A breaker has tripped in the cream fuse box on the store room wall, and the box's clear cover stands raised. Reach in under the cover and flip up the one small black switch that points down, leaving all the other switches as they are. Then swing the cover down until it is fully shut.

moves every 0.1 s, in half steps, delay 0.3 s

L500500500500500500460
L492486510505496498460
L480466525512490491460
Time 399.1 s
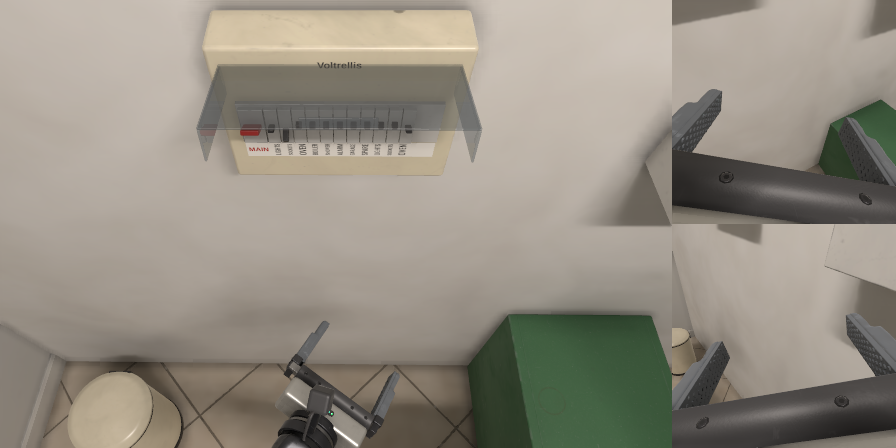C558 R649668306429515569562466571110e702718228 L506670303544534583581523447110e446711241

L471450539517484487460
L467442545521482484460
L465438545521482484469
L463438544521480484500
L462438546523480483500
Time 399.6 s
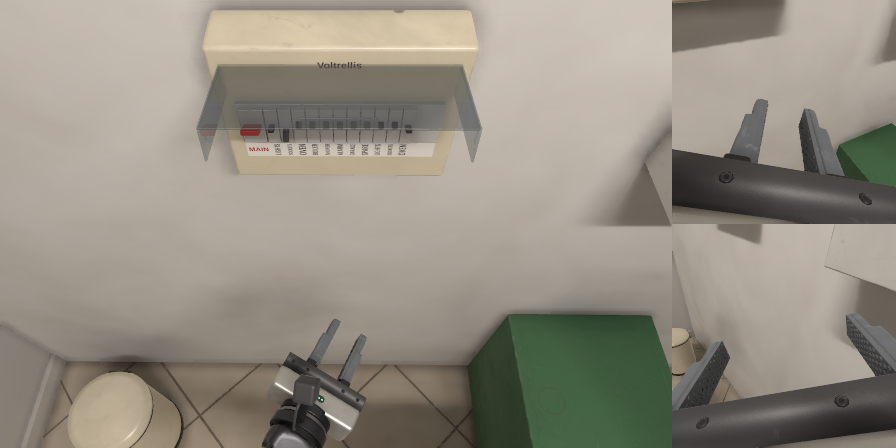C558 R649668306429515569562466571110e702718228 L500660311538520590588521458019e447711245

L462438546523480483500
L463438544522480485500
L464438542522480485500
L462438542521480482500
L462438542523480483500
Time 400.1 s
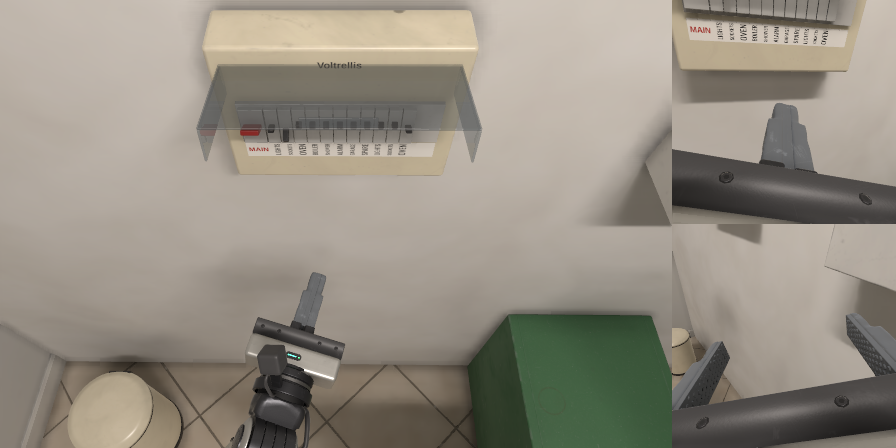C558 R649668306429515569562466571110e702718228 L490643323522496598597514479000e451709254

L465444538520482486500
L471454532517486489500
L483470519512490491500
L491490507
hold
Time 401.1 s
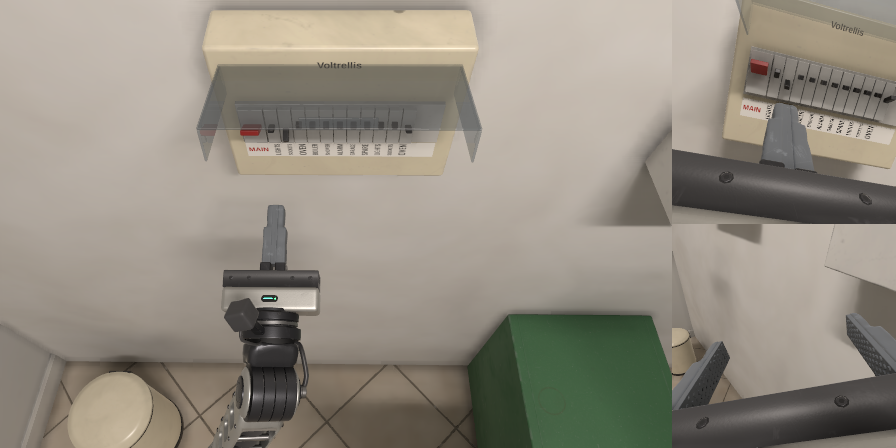C558 R649668306429515569562466571110e702718228 L479626335501474597600500499000e458706264

L507506570494498500500
L506506560
L502504543497500501500
L499502533
L502502530
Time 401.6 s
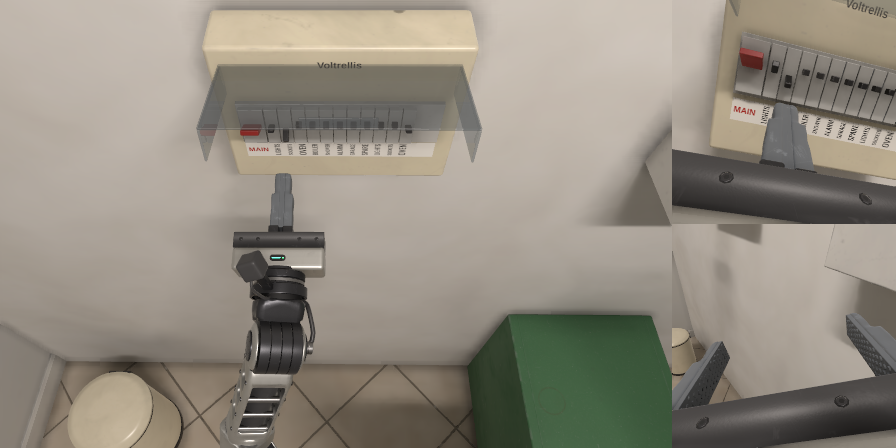C558 R649668306429515569562466571110e702718228 L481627351500479598600500500000e464704272

L502500530
L500496530
L500488519
L499480508
L499476502
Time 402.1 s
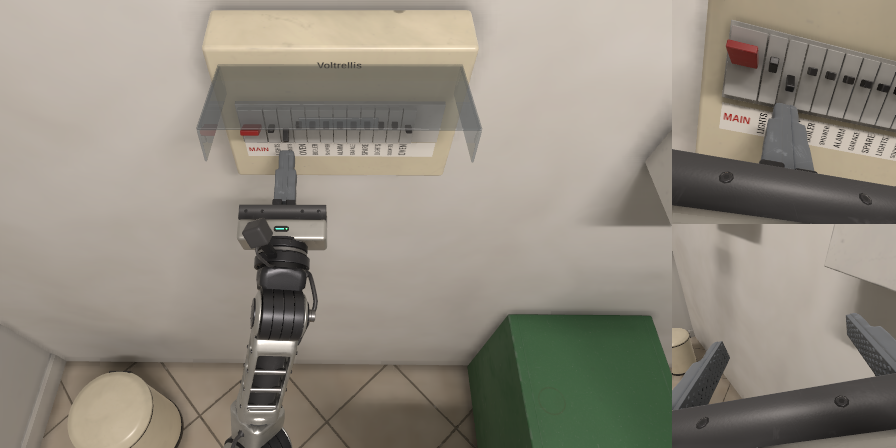C558 R649668306429515569562466571110e702718228 L481627360501479598600500499000e468702275

L500476500
L501470498
L501464496
L503466497
hold
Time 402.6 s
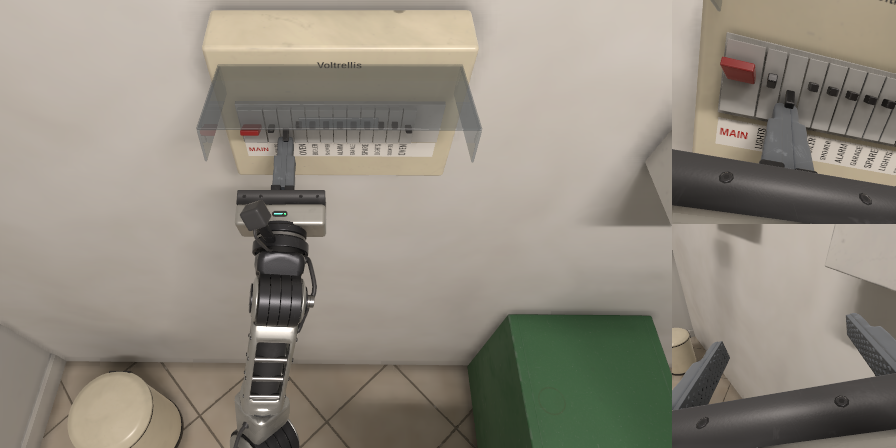C558 R649668306429515569562466571110e702718228 L481624362501482598600500500000e471699276

hold
hold
L504486478
L504482455504500499500
L506480436
L508482435503500499500
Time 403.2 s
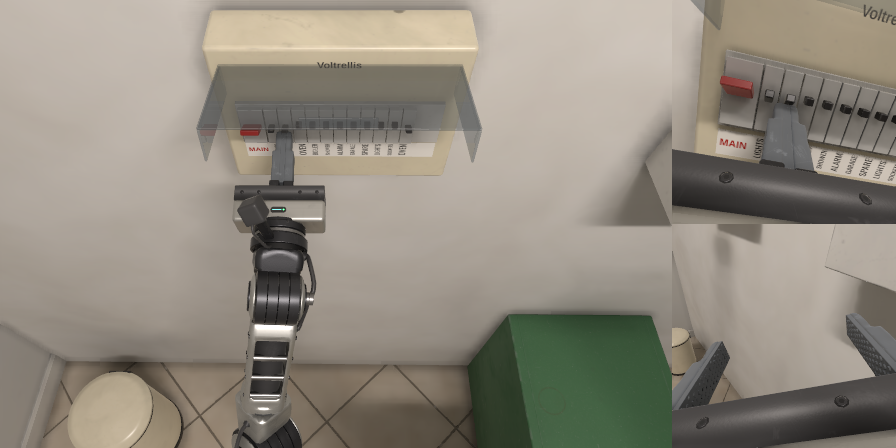C558 R649668306429515569562466571110e702718228 L481621361500481598600500500000e471696276

L518472432504500499500
L530456422508500501500
L536446417508500501500
L536440422508500501500
L538428441511500500500
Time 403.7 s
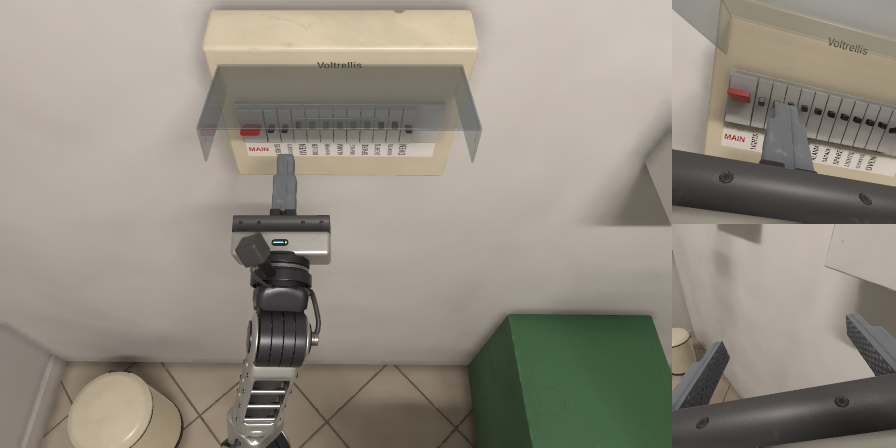C558 R649668306429515569562467571110e702718228 L484614343500477597600500500000e468694272

L536416464511500500500
L534410489511500500500
L530410506511500500500
L523426525508500501500
L516446540506500500500
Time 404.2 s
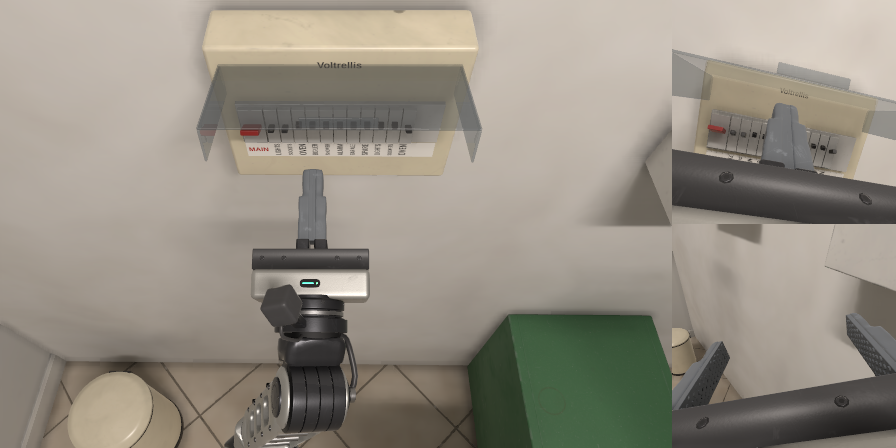C558 R649668306429515569562466571110e702718228 L494594327500468595600500500000e476679272

L507470551
L503488556
L498510546500500500500
L499528527
L496542505498500499500
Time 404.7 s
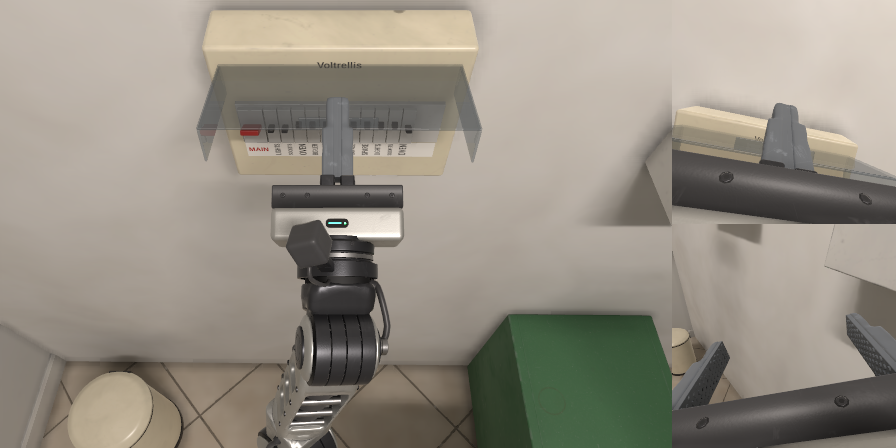C558 R649668306429515569562466571110e702718228 L499579335500463593600500499000e486669272

L498550487496500501500
L499560480494500500500
L500570483494500500500
L498576487491500501500
L500578494491500501500
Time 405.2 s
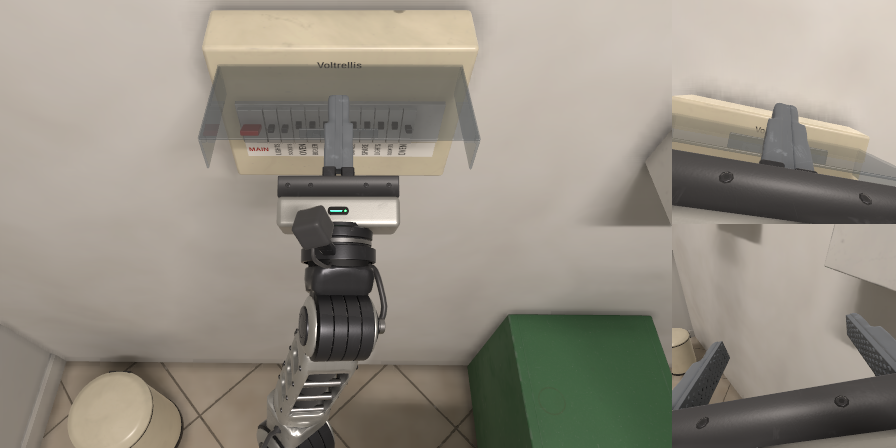C558 R649668306429515569562466571110e702718228 L499588338501464593600500499000e481678275

L499578502492500499500
L500576511492500499500
L499574521491500501500
L500570530489500500500
L501564539490500499500
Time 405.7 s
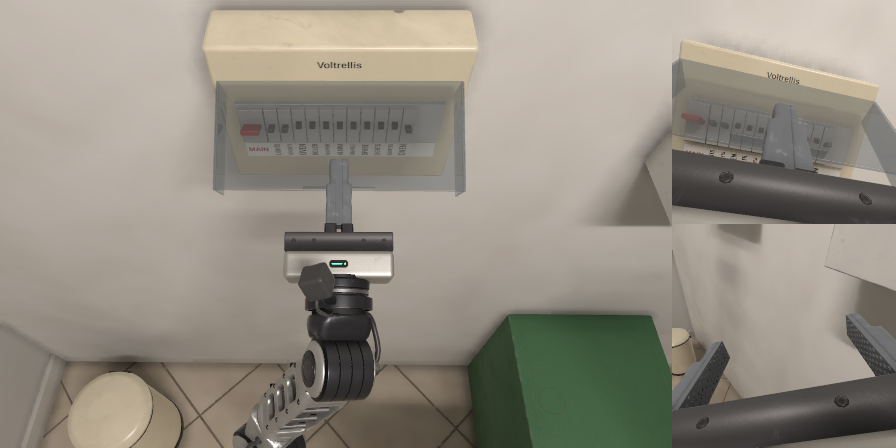C558 R649668306429515569562466571110e702718228 L499608336500470596600500500000e471692275

L501560545492500499500
L501550545491500501500
L500536540493500502500
L501524534494500500500
L500518530
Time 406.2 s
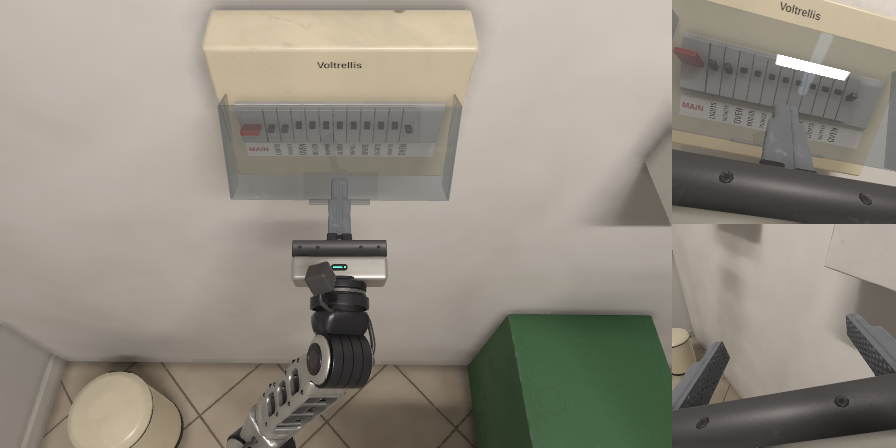C558 R649668306429515569562466571110e702718228 L499626346500479598600500500000e469702275

L499510525
L500506523
hold
L500504519
hold
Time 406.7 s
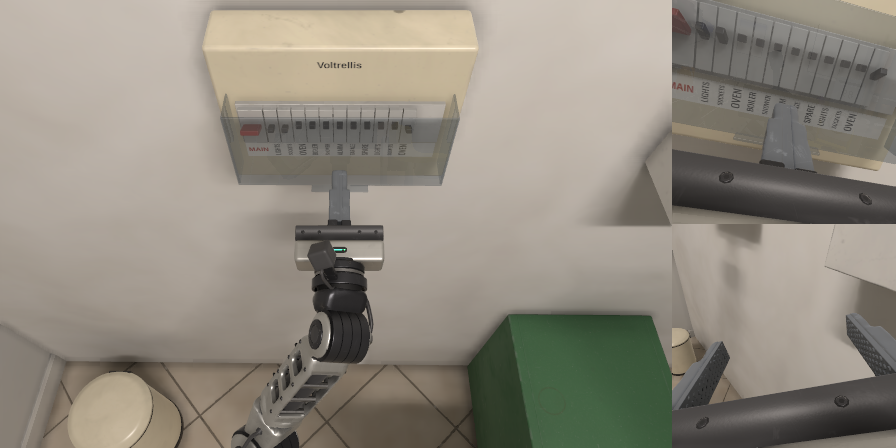C558 R649668306429515569562466571110e702718228 L499631353500482598600500500000e470703277

hold
L501500492
L501498467500500500540
L500492434500500500540
L498490416500500500540
